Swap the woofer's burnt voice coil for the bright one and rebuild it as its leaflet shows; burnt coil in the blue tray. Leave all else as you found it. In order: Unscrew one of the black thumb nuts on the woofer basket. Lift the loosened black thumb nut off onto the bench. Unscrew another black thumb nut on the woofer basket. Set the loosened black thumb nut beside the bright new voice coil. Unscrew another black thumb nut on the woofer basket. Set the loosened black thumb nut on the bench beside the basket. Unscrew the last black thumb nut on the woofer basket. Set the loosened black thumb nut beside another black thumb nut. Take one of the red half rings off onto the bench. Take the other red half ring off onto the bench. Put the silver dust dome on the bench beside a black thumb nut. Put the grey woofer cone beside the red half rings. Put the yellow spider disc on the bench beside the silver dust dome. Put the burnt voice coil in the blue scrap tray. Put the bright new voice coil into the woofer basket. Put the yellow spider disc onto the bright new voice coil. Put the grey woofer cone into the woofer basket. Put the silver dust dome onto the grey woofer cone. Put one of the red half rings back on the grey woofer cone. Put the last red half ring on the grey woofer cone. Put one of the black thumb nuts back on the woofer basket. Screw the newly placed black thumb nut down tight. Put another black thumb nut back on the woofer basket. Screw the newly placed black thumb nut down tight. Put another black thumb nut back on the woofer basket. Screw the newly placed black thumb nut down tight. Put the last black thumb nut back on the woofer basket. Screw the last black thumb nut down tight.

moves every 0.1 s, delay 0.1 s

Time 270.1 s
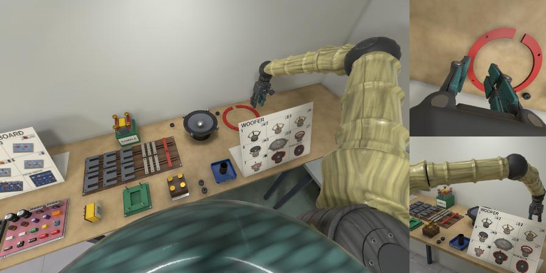C552 R582686459499600499407499464041e614562363 E481552

R507517503
R501508501
R499501500
hold
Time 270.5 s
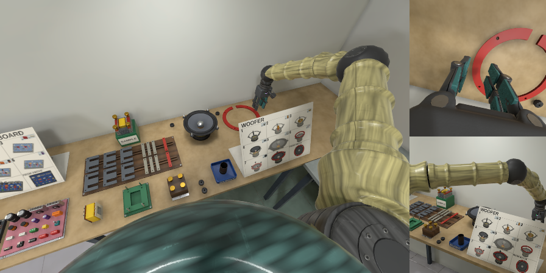C552 R585692461500600500407500464041e612568364 E481552

hold
R499508499
R499518499
R499525499
